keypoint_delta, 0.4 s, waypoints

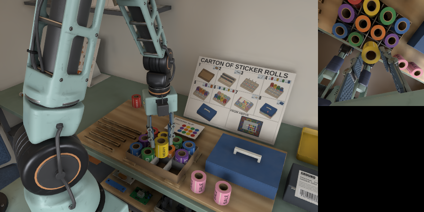R -5 508 603, 1 100 0, 98 -1 20, 47. Base. Camera 664, -1 53 85, 100 3 0

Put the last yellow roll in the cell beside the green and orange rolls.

R497510499510499503487500498 B500500500
